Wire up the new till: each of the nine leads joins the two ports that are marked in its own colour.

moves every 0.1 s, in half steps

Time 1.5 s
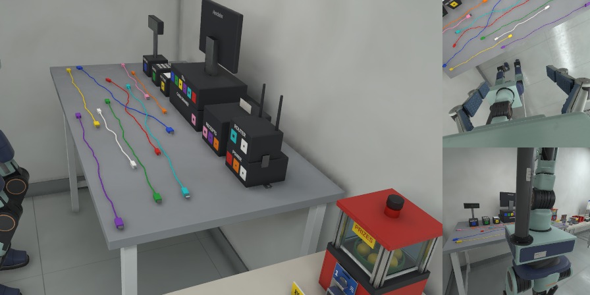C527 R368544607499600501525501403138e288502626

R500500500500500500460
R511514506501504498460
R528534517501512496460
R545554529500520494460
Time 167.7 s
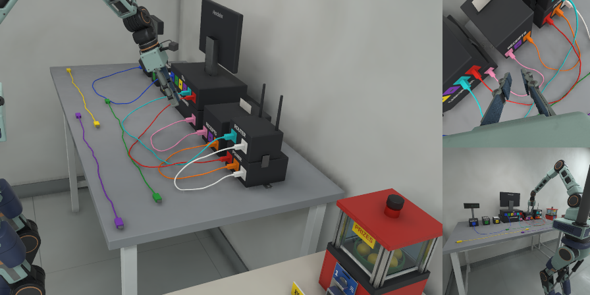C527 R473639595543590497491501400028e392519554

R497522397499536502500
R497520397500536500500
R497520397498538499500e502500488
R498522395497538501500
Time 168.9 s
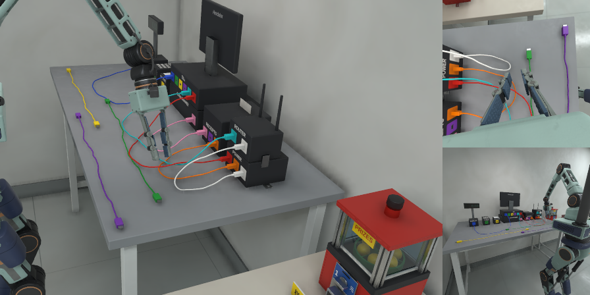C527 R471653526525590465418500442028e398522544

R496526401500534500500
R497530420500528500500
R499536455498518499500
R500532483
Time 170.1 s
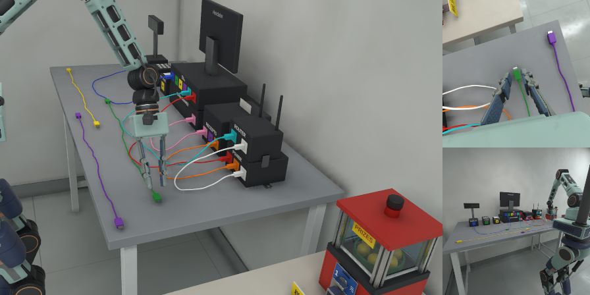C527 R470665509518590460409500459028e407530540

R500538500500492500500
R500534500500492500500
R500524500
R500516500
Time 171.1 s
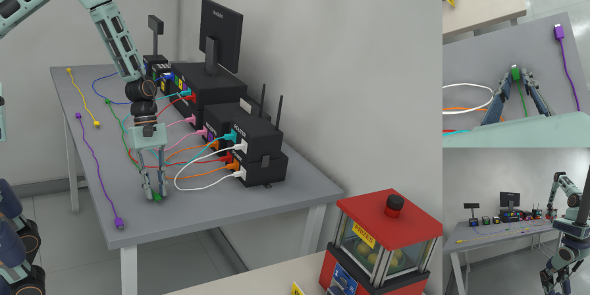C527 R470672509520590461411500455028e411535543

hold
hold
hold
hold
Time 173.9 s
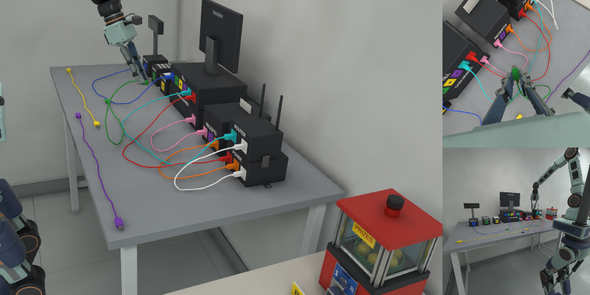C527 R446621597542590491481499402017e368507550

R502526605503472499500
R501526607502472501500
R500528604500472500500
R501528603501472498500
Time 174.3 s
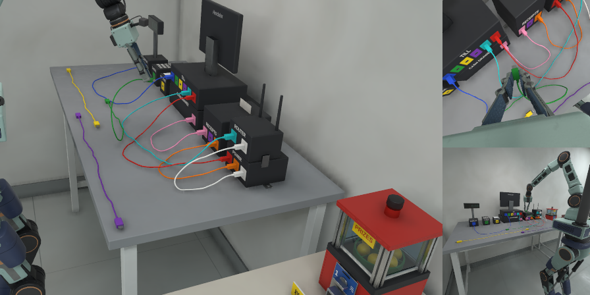C527 R446627620543590500502499400017e378513559

R501526603503472499500
R500526604502472501500
R501526603500472500500
R500526604501472498500e540546542
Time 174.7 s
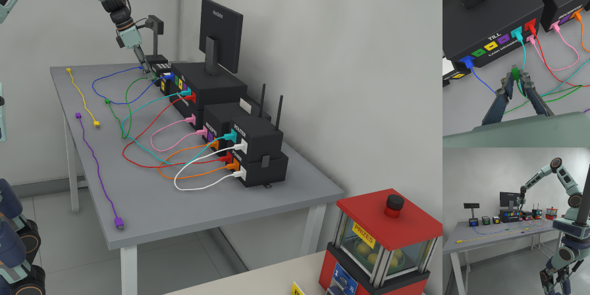C527 R447633642542591509523499403017e386521570

R503526603503472499500e538550542
R510532589503476499500e534552542
R519536571503482499500
R528534546503490499500
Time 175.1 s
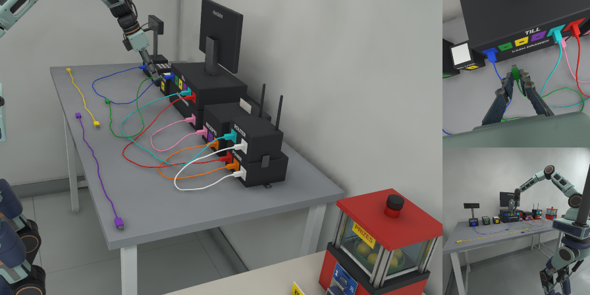C527 R449640662540590517540500408017e394533579

R533526525
R526512510
R516502504
R508498501500500500500
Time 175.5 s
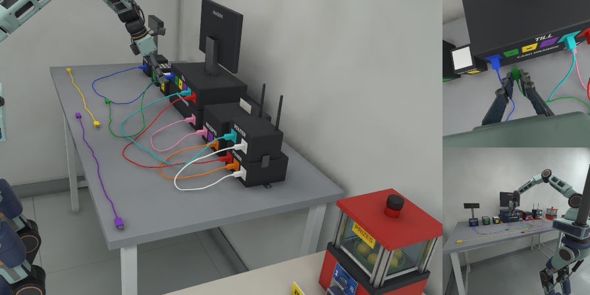C527 R454643666539590518541500409017e398538582

R504500499
hold
hold
R500498500
hold
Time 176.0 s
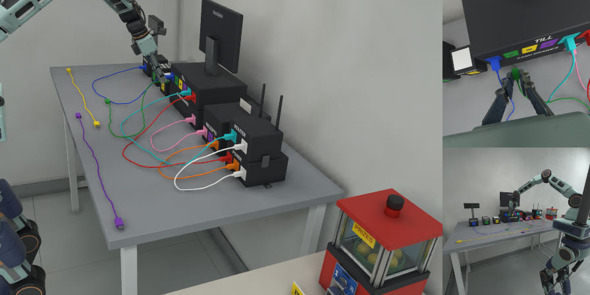C527 R455643666539590518541500409017e398538582

hold
hold
R515500505
R527502512
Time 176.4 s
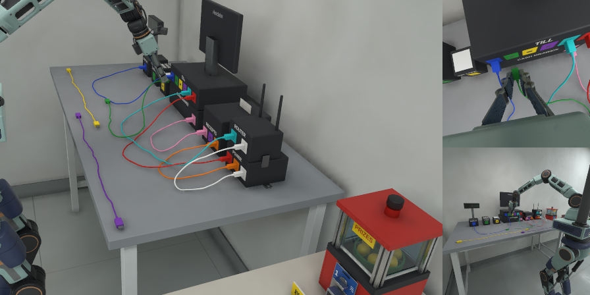C527 R457643667539590518541500409017e398539582

R529504513
R522502510
R518498509501500498500
R516498508
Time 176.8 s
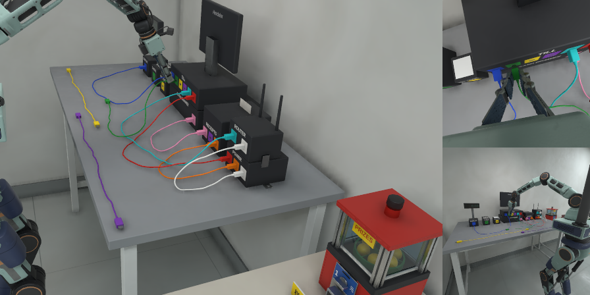C527 R461643669539590518541500409017e401543584

R515500505501500498500
R517500506
R517500506503500497500
R515500505
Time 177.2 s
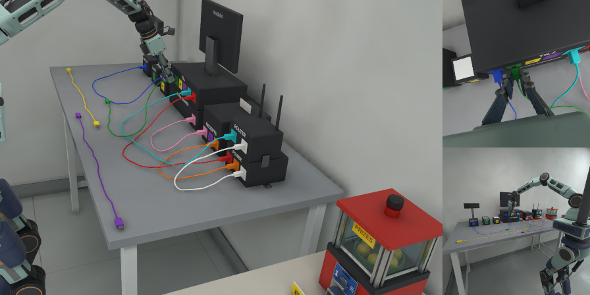C527 R462643670539590518541500409017e401545584

hold
R513500505501500496500
R515500505
R523500508
R530500511502500494500
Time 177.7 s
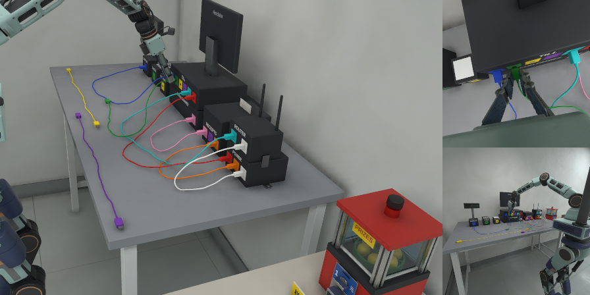C527 R462643670539590518541500409017e402545585

R530500511505500493500
R526500510505498491500
R510500502504500495500
R501500498500500500500
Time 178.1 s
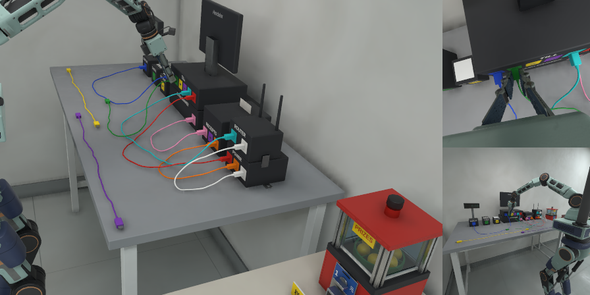C527 R463644670540590518541500409017e401545585

R501498498
hold
R501500498
hold
R501500498500500500511
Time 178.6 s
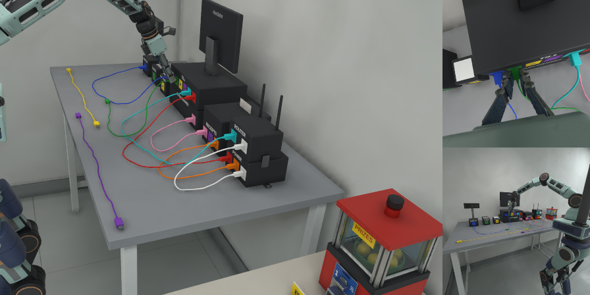C527 R463644670540590518541500409017e401545585

hold
hold
hold
R496496501
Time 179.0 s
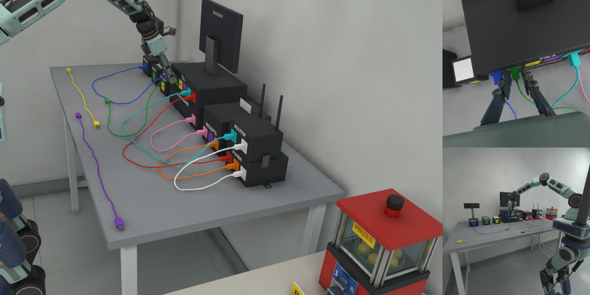C527 R463643670540590518541500409028e401545584

R489478496
R479460488500498500500
R471460475500486500500
R469476461499472502500e502454441
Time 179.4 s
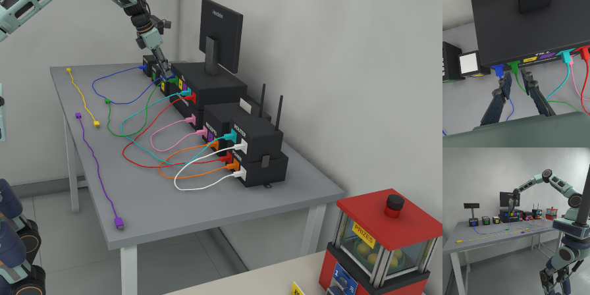C527 R458636666538590521548500412028e399538580

R474492454499466502500e509464433
R473500456500464500500e510472438
R471506457498464499500
R473510456497464501500
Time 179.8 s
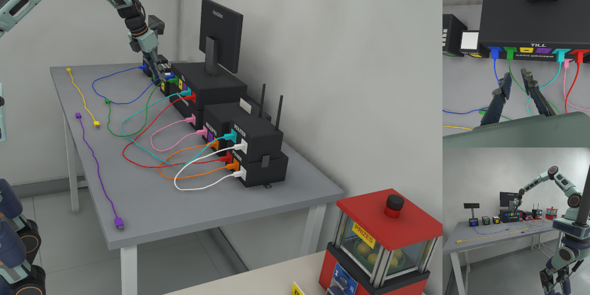C527 R452636656532590531570500429028e400530566

R475514457499464502500
R474518454499464502500
R472518454500464500500
R473520456500464500500
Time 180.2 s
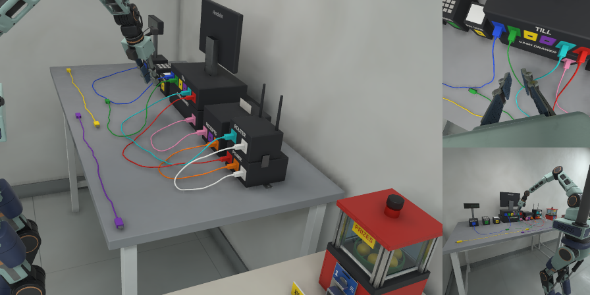C527 R446640646522590538587500450028e403529553

R475522457499464502500
R474524454497462501500
R474522454499462502500
R472522456499464502500e532536429
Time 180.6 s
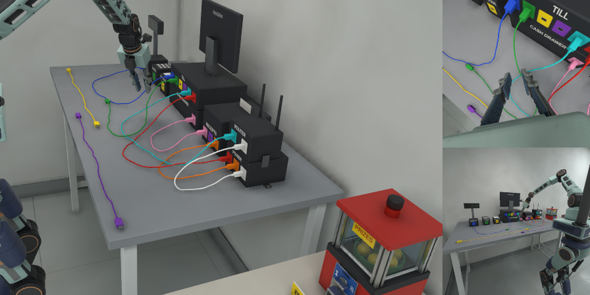C527 R440645636510590542597500477028e409533539

R474522454500464500500e529538432
R473522456500464500500e526540435
R474522454497464501500e525544439
R473522456497464501500e522546440
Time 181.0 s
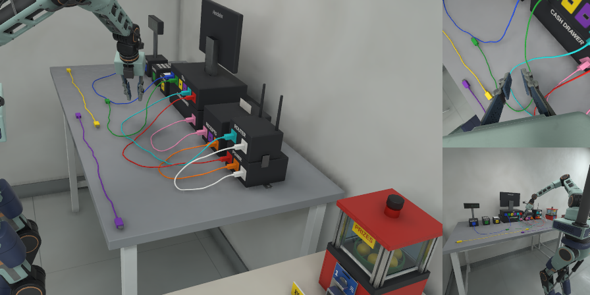C527 R434649626498590543600500504028e415541524

R473522456500464500500e519546443
R472522456500464500500
R475520457500466500500
R478518462499470502500
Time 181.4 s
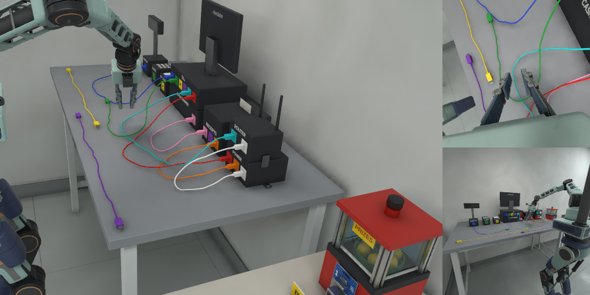C527 R428653617487590542595499530028e418550512

R482514472499478502500
R488510481500484500500
hold
R499502497
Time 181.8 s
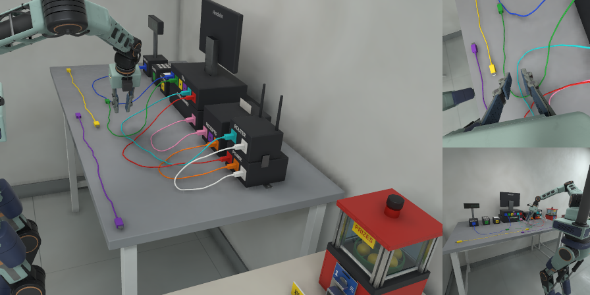C527 R426655614483590541592499539028e418555508

hold
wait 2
B500502500
B500506500
B500511500
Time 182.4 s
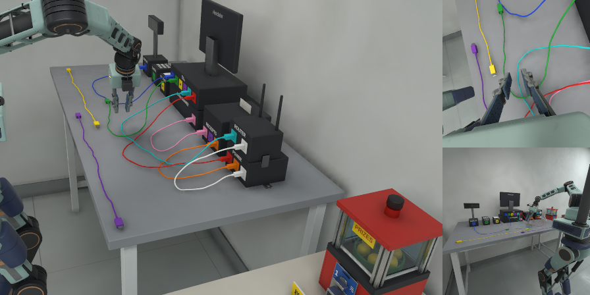C527 R425655614483590540592500539028e418555509

B500516500
B500521500
B500524500
B500527499
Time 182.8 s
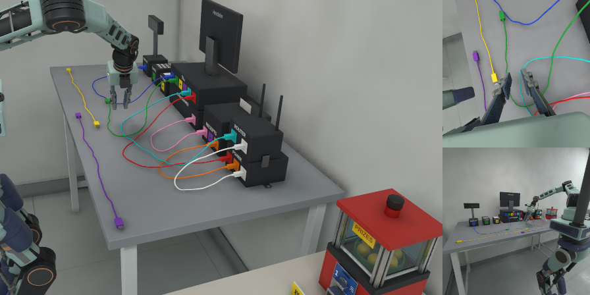C527 R422655622483590540592500539028e414555517

B500530499
B500533500
B500535500
B500535500
